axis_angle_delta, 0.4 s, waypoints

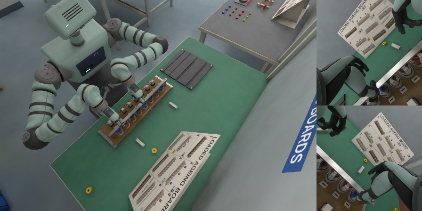R 513 -156 136, -1 0 -100, 100 -2 -1, 42, tips 12 3 106, 15 77 107, 4 40 83. L 515 -4 136, 0 0 -100, -100 -1 0, 19, tips 14 -18 90, 14 -61 91, 5 -37 62. Base. Camera 864 -225 832, -32 34 -89, 77 64 -3

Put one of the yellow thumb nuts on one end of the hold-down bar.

right position: 0.0 0.0 0.0; gripper: 8.1; thumb: 0.0 -1.4 -0.2; index: 0.5 1.2 -0.2; middle: 0.1 4.9 2.2
left position: 0.0 0.0 0.0; gripper: 1.9; thumb: 0.0 0.1 0.0; index: 0.1 0.0 0.0; middle: 0.0 0.0 0.0
base: 0.0 0.0 0.0
